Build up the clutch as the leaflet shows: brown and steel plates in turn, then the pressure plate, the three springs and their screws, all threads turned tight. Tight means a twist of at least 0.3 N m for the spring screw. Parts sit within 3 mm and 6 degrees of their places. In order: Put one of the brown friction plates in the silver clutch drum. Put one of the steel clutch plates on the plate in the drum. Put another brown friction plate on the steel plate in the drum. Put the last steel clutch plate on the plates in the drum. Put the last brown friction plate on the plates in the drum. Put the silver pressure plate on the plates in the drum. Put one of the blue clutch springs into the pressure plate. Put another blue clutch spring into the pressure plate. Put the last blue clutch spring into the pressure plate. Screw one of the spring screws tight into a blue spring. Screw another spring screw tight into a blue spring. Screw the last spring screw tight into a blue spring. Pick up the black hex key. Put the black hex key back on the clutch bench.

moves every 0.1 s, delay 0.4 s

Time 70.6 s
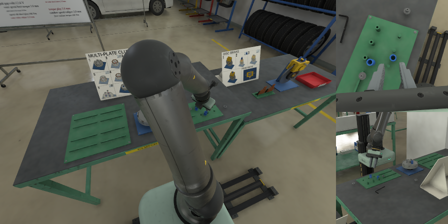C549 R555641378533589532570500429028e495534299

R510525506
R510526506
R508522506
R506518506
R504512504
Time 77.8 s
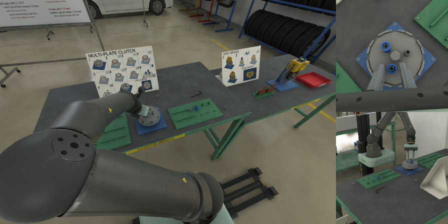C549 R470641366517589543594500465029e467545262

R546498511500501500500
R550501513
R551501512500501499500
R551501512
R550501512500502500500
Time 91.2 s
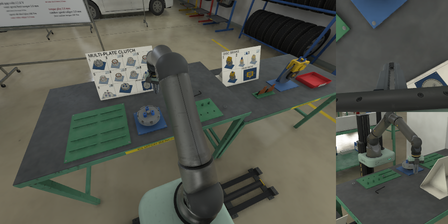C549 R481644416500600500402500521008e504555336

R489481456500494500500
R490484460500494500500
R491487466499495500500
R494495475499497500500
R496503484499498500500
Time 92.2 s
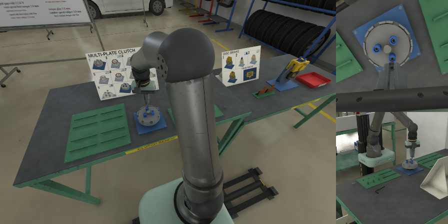C549 R471630377500600500400500502008e509532305

hold
R500502500
R500504500
R500506500
R500506499
R500506499e495501500
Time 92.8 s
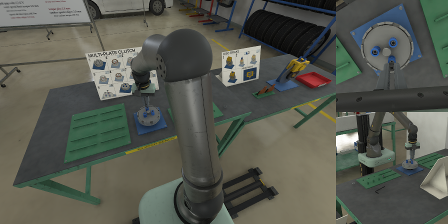C549 R471633377500600500400500502008e509532306

R500505500
R500504500
hold
hold
R500501500500523500500
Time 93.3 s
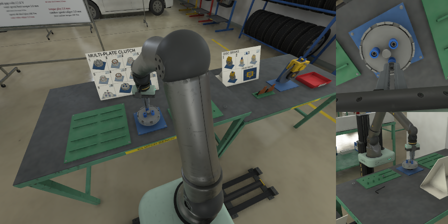C549 R471636376500600500400500502008e508533307

R500501500500546499500
R500501500500553499500
R500501500500554500500
R500501500500554500500
R500501500500554500500
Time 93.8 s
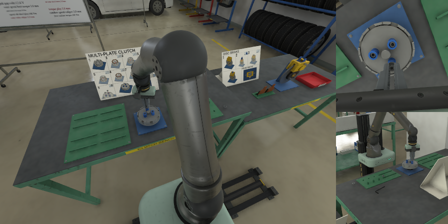C549 R471637377500600500401500516008e507533307

R500501500500554500500
R501501500500554500500e487502495
R501501500500554500500
R501501500500554499500
R500501500499554500500
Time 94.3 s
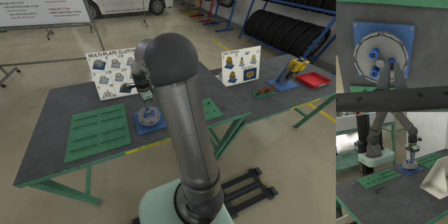C549 R471637377500600500462500593008e503533305

R500501499500554500500
R500501499500554500500
R500501499500553500500
R500501499499553500500e485504495
R500501499499554500500
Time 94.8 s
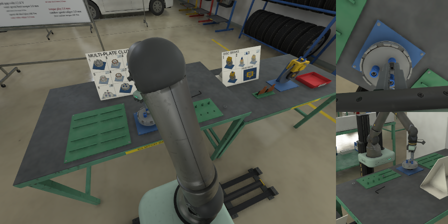C549 R471637377500600500560500580008e497534302

R500501499500554500500
R500501499500554500500
R500501499500554500500e483507494
R500501499500554500500
R500501499500553500500
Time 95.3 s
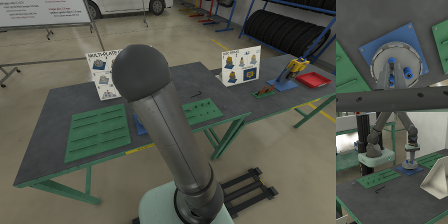C549 R471637377500600500599500489008e490536299

R500501499500553500500
R500501500500554500500e479511494
R500501500500554500500
R500501500500554500500
R500501500500550500500
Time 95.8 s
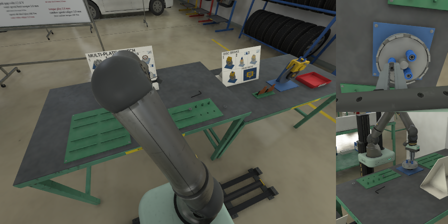C549 R471637377500600500542500409008e481539295

R500501500500531500500
hold
R500501500500501500500
hold
R500501500500500500519
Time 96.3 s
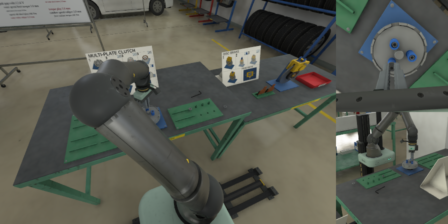C549 R471637377500600500445500416008e471545292

R500501500500496500500
R500500500500489500500
R500500500500472500500e508495502
R500500500500456500500
R500500500500449500500
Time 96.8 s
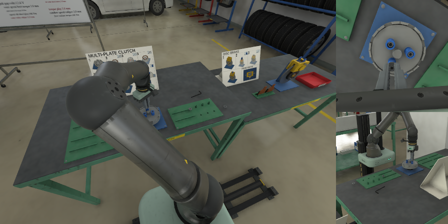C549 R471638377500600500438500422021e470546292

R500500500500447500500
R500501500500447500500
R500500500500447500500
R500500500500447500500
R500500500500447500500e513495506
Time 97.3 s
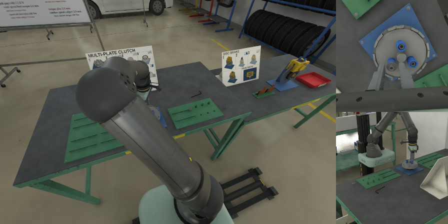C549 R471638377500600500494500400027e476542294

R500501500499447500500
R500501500500447500500
R501500501500447500500
R500500500500447500500
R500501500500447500500
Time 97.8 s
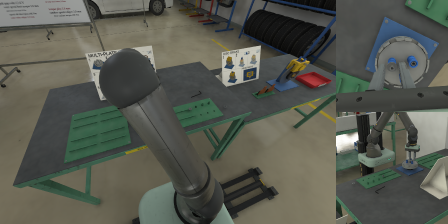C549 R471638377500600500582500443027e486537297

R500501499500448500500
R500500500500448500500e508498504
R500500500500447500500
R500501500500447500500
R501501500500447500500
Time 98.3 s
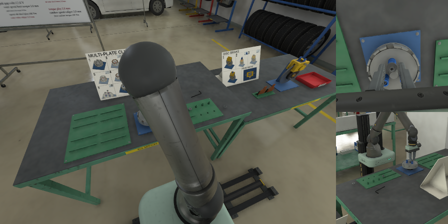C549 R471638377500600500592500540027e494535301

R500500500500447500500
R500500500500447500500
R500501500500447500500
R500501500500447500500
R500500500500447500500e506500503
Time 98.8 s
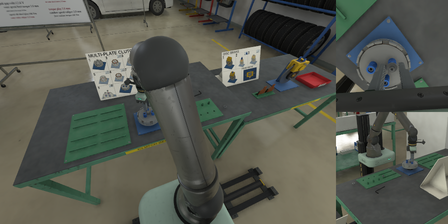C549 R471639377500600500515500599027e499534304

R500500500500451500500
R499500500500470500500
R500500500500490500500
hold
hold
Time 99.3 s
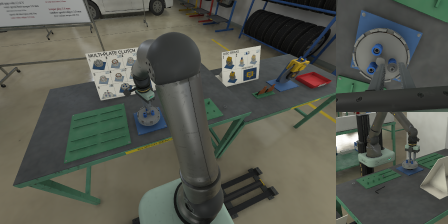C549 R471639377500600500423500564027e504534306

R500500500500508500473
R500500500500518500500
R500501500500533500500
R500501500500546500500
R500501500500552500500
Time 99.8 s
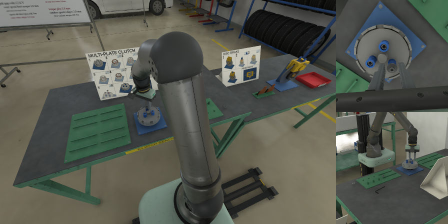C549 R471639377500600500409500542027e505534307

R500501500500553500500
R501501500500553500500e488501494
R501501500500553500500
R501501500500553500500
R501501500500553499500
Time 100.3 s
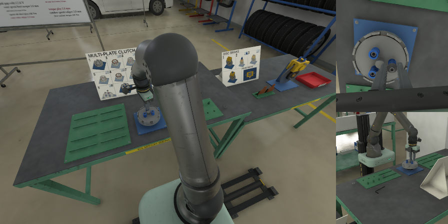C549 R471639377500600500456500590020e502534306

R501501500500554499500
R500501500500554500500
R500501499500553500500
R500501499500553500500e485504494
R500501499500553500500
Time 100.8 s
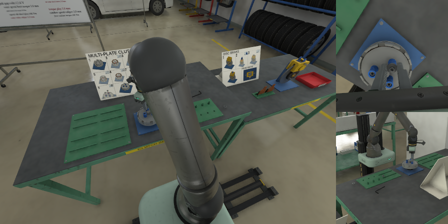C549 R471639377500600500553500585020e497535303

R500501499500553500500
R500501499500553500500
R500501499500553500500
R500501499499553500500e482508494
R500501499499553500500
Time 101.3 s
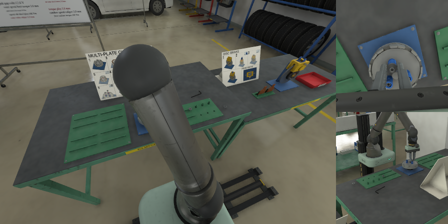C549 R471639377500600500600500499020e490536300

R500501500500553500500
R500501500500553500500
R500501500500553500500
R500501500500553500500e478513493
R500501500500553499500
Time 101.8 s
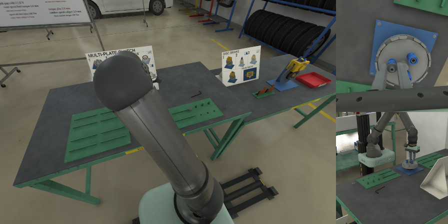C549 R471639377500600500551500414020e482540297

R500501500500553499500
R500501500500553500500
R500501500500549500500
R500501500500530499500
R500501500500510499500
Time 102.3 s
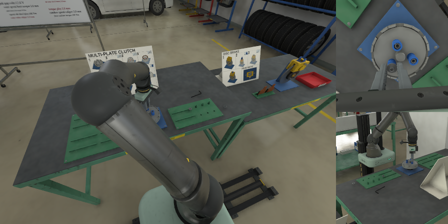C549 R471639377500600500453500411020e471546293

hold
hold
R500501500500496500510
R500501500500489500507
R500500500500472500500
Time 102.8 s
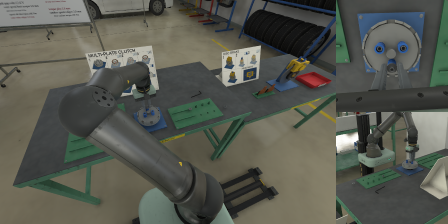C549 R471639377500600500408500460020e464551291

R500499500500455500500e515488503
R500500501500448500500
R500500500500448500500
R500499500500447501500
R500500500500447500500
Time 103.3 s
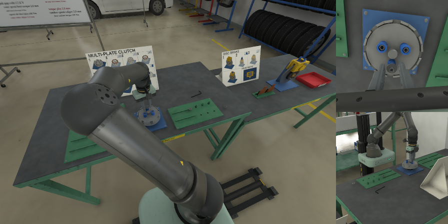C549 R471639376500600500419500441027e467549292

R500500500500447500500e516490506
R500499500500447500500
R501500500500447500500
R500500500500447500500
R500500500499447500500
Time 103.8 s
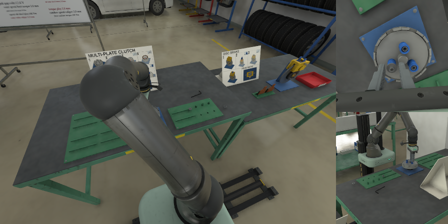C549 R471639377500600500507500400027e477542295

R500500500500448500500
R500500500500447500500e512496504
R500500499500447500500
R500500500500447500500
R501500501500447500500
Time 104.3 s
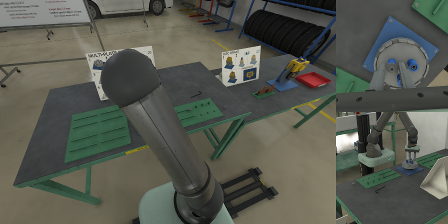C549 R471639377500600500589500453027e487538299

R500500500499447500500
R499500500499447500500
R500500500500447500500
R500500500500447500500e508499503
R500500500500447500500
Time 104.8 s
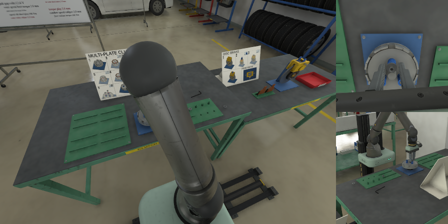C549 R471639377500600500586500551027e494535302

R500500500500447500500
R500499500500447500500
R500500500500447500500
R500500500500447500500
R500500500500451500500
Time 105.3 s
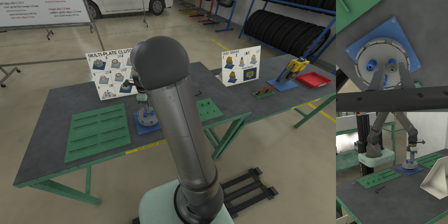C549 R471639377500600500501500600027e500534304

R500500500500470500500
R500500500500490500500
hold
hold
R500501500500508500473
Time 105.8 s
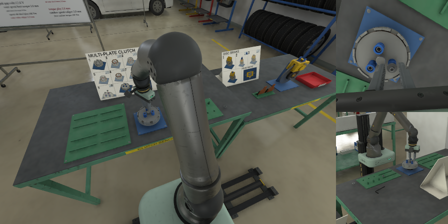C549 R471639377501600500417500556027e505534307

R500500500500518500500e494500497
R500500500500533500500
R500500500500546500500
R500500500500552500500
R500500500500553500500
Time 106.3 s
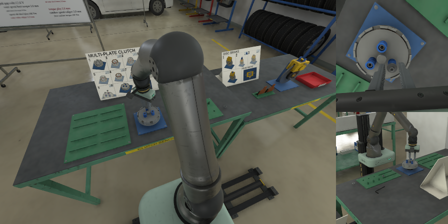C549 R471639377501600500415500552025e505534307

R500500500500553500500
R500500500500553500500e488501494
R500500500500553500500
R500500500500553500500
R500500500500553500500
